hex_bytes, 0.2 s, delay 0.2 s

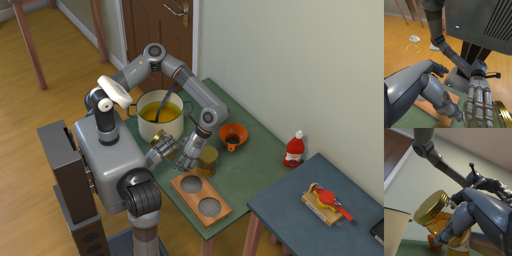R -93 1478 1193, 61 26 75, 44 -90 -5, 88, tips 18 -8 123, 28 98 126, 6 94 126, -17 99 121. L -26 1385 1083, -41 84 36, 19 -30 93, 96, tips 17 13 122, 29 -107 123, 6 -107 125, -18 -107 121. Base. Camera 1644, 1 75 66, 100 -1 0

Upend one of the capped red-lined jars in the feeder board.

7BE8297C07607A26693F47F2801800800800800800800800800800800800800800800800800016800800800800800800800800800800800800800800800
